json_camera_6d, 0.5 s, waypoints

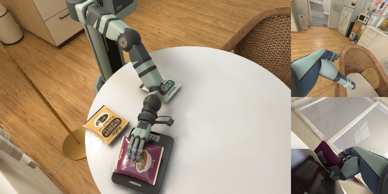R -22 198 680, -20 98 2, -25 -3 -97, 49, tips 12 7 104, 18 69 106, 4 69 105, -11 69 102. L 408 -561 1018, 59 81 -3, -67 47 -58, 81, tips 13 10 103, 18 -89 104, 3 -89 105, -11 -90 102. Camera 1449, -7 -60 -80
{"right": {"position": [-0.022, 0.198, 0.680], "rotation": [0.947, 0.204, -0.247, -0.246, -0.028, -0.969], "gripper": 0.049, "thumb": [0.012, 0.007, 0.104], "index": [0.018, 0.069, 0.106], "middle": [0.004, 0.069, 0.105], "ring": [-0.011, 0.069, 0.102]}, "left": {"position": [0.408, -0.561, 1.018], "rotation": [0.453, -0.359, -0.816, -0.670, 0.467, -0.577], "gripper": 0.081, "thumb": [0.013, 0.010, 0.103], "index": [0.018, -0.089, 0.104], "middle": [0.003, -0.089, 0.105], "ring": [-0.011, -0.090, 0.102]}}

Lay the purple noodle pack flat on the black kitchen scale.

{"right": {"position": [-0.009, 0.166, 0.702], "rotation": [0.947, 0.204, -0.247, -0.247, -0.028, -0.969], "gripper": 0.046, "thumb": [0.012, 0.011, 0.104], "index": [0.018, 0.070, 0.106], "middle": [0.004, 0.070, 0.105], "ring": [-0.011, 0.070, 0.102]}, "left": {"position": [0.408, -0.561, 1.018], "rotation": [0.453, -0.360, -0.816, -0.670, 0.467, -0.577], "gripper": 0.081, "thumb": [0.013, 0.010, 0.103], "index": [0.018, -0.089, 0.104], "middle": [0.003, -0.089, 0.105], "ring": [-0.011, -0.090, 0.102]}}
